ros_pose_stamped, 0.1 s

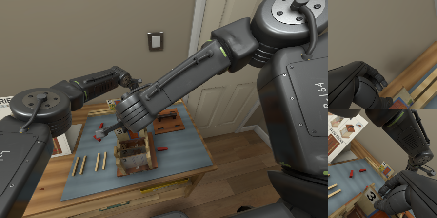R 414 68 216, 2 16 -99, 96 28 7, 0, tips 13 33 105, 18 46 105, 2 42 105, -11 39 102, -23 41 92. L 735 19 140, 4 -16 -99, -99 14 -7, 22, tips 13 -22 105, 18 -56 106, 3 -57 105, -10 -57 102, -23 -59 92. Base. Head -12 44. Camera 135 -17 563, 70 -15 -70, -21 -98 0
right_pose: {position: {x: 0.4137, y: 0.0684, z: 0.2163}, orientation: {x: -0.594, y: -0.800, z: -0.070, w: 0.039}}
right_gripper: {position: 0.0000}
right_thumb: {thumb_x: 0.0127, thumb_y: 0.0328, thumb_z: 0.1049}
right_index: {index_x: 0.0180, index_y: 0.0465, index_z: 0.1049}
right_middle: {middle_x: 0.0023, middle_y: 0.0423, middle_z: 0.1051}
right_ring: {ring_x: -0.0110, ring_y: 0.0394, ring_z: 0.1022}
right_little: {little_x: -0.0235, little_y: 0.0411, little_z: 0.0919}
left_pose: {position: {x: 0.7348, y: 0.0189, z: 0.1402}, orientation: {x: 0.650, y: -0.755, z: 0.075, w: 0.037}}
left_gripper: {position: 0.0216}
left_thumb: {thumb_x: 0.0127, thumb_y: -0.0223, thumb_z: 0.1047}
left_index: {index_x: 0.0178, index_y: -0.0563, index_z: 0.1056}
left_middle: {middle_x: 0.0033, middle_y: -0.0568, middle_z: 0.1051}
left_ring: {ring_x: -0.0103, ring_y: -0.0574, ring_z: 0.1021}
left_little: {little_x: -0.0227, little_y: -0.0591, little_z: 0.0920}
base: {forward: 0.0000, left: 0.0000, turn_left: 0.000}
head: {pan: -0.210, tilt: 0.769}

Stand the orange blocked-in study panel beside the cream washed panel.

right_pose: {position: {x: 0.4138, y: 0.0684, z: 0.2126}, orientation: {x: -0.594, y: -0.800, z: -0.070, w: 0.038}}
right_thumb: {thumb_x: 0.0108, thumb_y: 0.0461, thumb_z: 0.0999}
right_index: {index_x: 0.0169, index_y: 0.0402, index_z: 0.1028}
right_middle: {middle_x: 0.0038, middle_y: 0.0362, middle_z: 0.1019}
right_ring: {ring_x: -0.0102, ring_y: 0.0380, ring_z: 0.1014}
right_little: {little_x: -0.0234, little_y: 0.0410, little_z: 0.0918}
left_pose: {position: {x: 0.7346, y: 0.0187, z: 0.1403}, orientation: {x: 0.650, y: -0.755, z: 0.075, w: 0.036}}
left_gripper: {position: 0.0219}
left_thumb: {thumb_x: 0.0128, thumb_y: -0.0221, thumb_z: 0.1047}
left_middle: {middle_x: 0.0033, middle_y: -0.0562, middle_z: 0.1051}
left_little: {little_x: -0.0227, little_y: -0.0593, little_z: 0.0920}
